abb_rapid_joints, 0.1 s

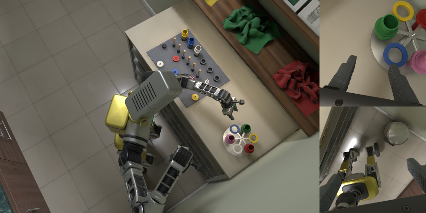R joints 141 49 -90 110 137 -112 71, 281 -189 473, 0 0 -100, 0 -100 0, 110. L joints 35 27 -19 97 -147 85 11, 574 228 143, 55 -14 -82, -21 -98 3, 54. Torso joints 463. Base. Camera 218 -345 1666, -7 32 -95, 97 24 1
T_ROB_R: MoveAbsJ [140.7,48.8,-89.6,110.2,137.3,-111.9,71.3], vmax, fine, tool0;
T_ROB_R: g_MoveTo 110.0;
T_ROB_L: MoveAbsJ [34.6,26.6,-19.4,96.6,-147.0,85.5,10.6], vmax, fine, tool0;
T_ROB_L: g_MoveTo 54.1;
Set_torso [463.5];
Set_base [0.0,0.0,0.0];

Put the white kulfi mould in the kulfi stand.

T_ROB_L: MoveAbsJ [28.2,32.3,-13.9,103.8,-144.9,88.5,13.8], vmax, fine, tool0;
